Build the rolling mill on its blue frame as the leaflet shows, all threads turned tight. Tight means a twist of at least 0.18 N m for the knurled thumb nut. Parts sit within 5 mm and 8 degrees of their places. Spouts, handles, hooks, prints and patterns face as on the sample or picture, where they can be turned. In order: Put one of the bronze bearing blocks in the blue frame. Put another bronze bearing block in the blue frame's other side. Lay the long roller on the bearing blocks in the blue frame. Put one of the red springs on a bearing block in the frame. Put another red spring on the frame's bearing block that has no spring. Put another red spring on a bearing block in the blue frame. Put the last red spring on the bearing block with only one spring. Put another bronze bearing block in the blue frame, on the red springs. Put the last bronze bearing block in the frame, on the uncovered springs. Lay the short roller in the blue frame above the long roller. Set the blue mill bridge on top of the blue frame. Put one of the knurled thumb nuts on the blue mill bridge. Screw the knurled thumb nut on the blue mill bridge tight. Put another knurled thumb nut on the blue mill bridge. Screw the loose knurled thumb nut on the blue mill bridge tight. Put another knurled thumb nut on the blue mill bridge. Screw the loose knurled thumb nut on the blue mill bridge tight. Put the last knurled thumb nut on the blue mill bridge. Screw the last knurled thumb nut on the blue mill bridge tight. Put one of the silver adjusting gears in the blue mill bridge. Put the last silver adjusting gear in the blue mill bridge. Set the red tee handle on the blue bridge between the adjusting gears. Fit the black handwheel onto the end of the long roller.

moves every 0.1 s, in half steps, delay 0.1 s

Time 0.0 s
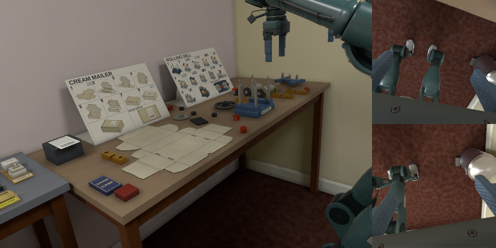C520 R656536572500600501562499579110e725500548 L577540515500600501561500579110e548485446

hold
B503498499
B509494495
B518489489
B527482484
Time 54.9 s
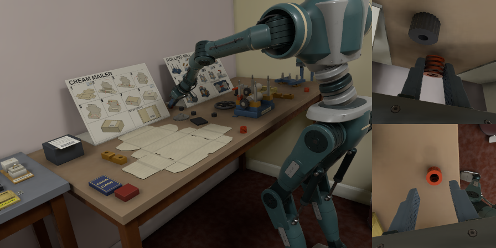C520 R663599661501600500579500439043e724519625 L467608635444571543439500421026e516533549

L556426457
L566424454500504500500
L572422453500508500500
L572422455498512500500e477440443
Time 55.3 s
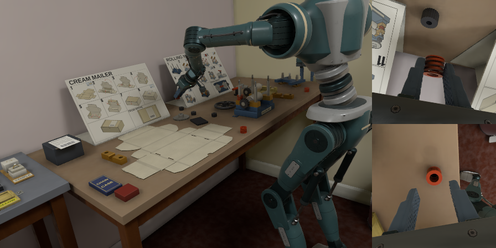C520 R664599661501600500579500439043e724519625 L480592626445570545437500422026e507518538

L577422458498516498500e484440448
L581426460498522498500e488446447
L588430465500530500500
L591436471500538500500
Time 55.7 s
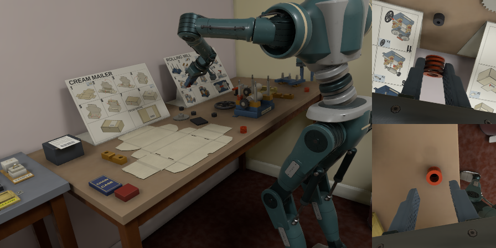C520 R664599661500600500579500439043e724519625 L499574616453571553425500434026e503504522

L588448479500546500500
L585462488500552498500
L576476497500554498500
L569484504500554500500
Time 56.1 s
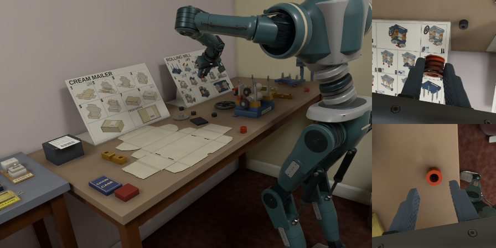C520 R664599661501600500579500439043e724519625 L516566613475571566406500465026e502500513

L565492505500554500500e500500486
L563492505500554500500e501494490
L563494503500554498500e499500492
L563494503500554498500e500498500
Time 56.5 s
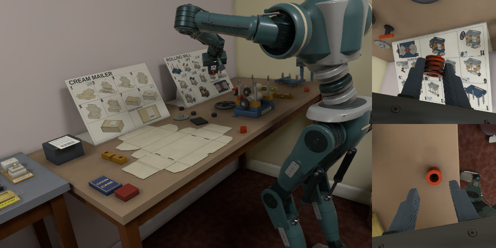C520 R663599661501600500579500439043e724519625 L528564614498571570400499499026e501500511

L561494501500554500500e498506502
L563492501500554502500e499508510
L563492499500554500500
L563492499502554500500
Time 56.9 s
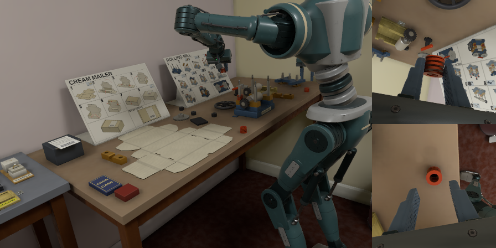C520 R664599661501600500579500439043e724519625 L543562614529571564409499542026e501501512

L562494497502554500500
L562494497500554500500
L562492497500554500500
L562492495500554500500
